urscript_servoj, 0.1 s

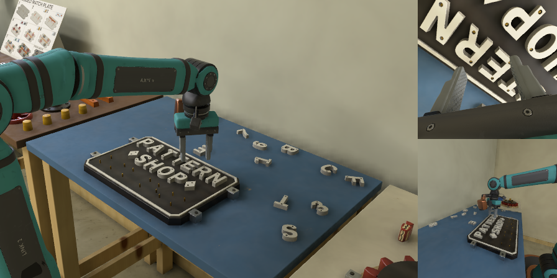R joints 23 -12 115 0 77 -55, 486 -181 69, 0 -1 -100, -54 84 0, 58. Camera -516 -557 652, 85 29 -44, 34 -94 4
servoj([0.3992, -0.2178, 2.0113, -0.0077, 1.3474, -0.9628])
rq_move(121)

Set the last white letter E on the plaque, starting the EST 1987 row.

servoj([0.3272, -0.1269, 1.9300, -0.0017, 1.3305, -1.1370])
